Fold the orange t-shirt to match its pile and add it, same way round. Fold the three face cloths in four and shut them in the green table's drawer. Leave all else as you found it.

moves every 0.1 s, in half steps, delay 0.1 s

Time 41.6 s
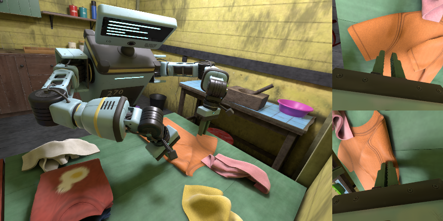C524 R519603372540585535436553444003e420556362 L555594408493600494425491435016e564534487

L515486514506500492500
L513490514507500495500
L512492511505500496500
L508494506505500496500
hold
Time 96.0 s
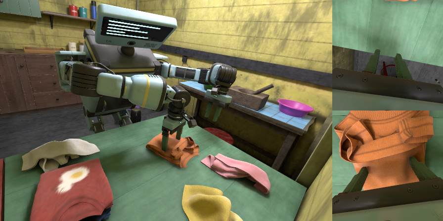C524 R519602392500600500446500416099e444536375 L566582424489599491435500576036e571547503

R486504506500466500500
R487504507499466502500
R487502509499464502500
R487504507500464500500
R487504507500464500500
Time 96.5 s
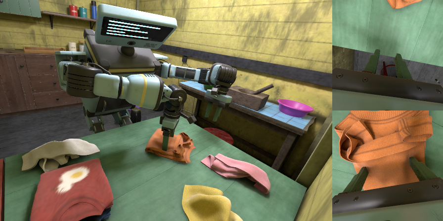C524 R515602394500600499479500402099e441537373 L566582424489599491435500576036e571547503

R487504507502464501500
R488504505502464501500
R488504505500464500500
R490504506500464500500
R491502504499464502500
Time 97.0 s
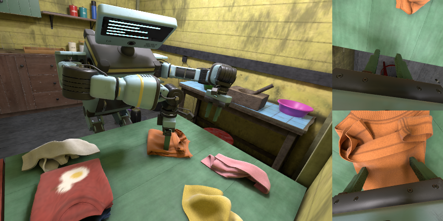C524 R512602396500600500511500401099e439538371 L566582424489599491435500576036e571547503

R491504504499466502500
R490504506500464500500
R490502506500464500500
R491504504500464500500
R493504505500464500500
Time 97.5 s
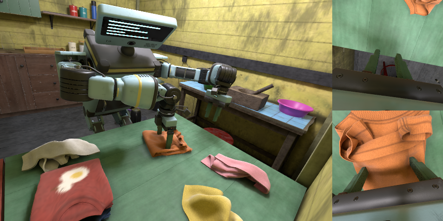C524 R510602397500600500540500408099e438539370 L566582424489599491435500576036e571547503

R492504503500464500500
R492504503500464500500
R492504503500464500500
R493504505500466500500
R494504504499464502500
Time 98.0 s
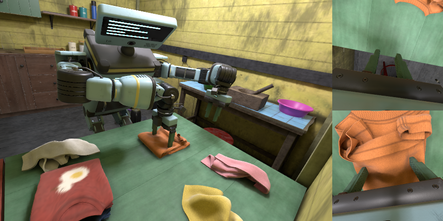C524 R508602398501600500569499428098e436540369 L566582424489599491435500576036e571547503

R494504504499464502500
R494502504500464500500
R494502504500464500500
R494504504500464500500
R495504502500466500500
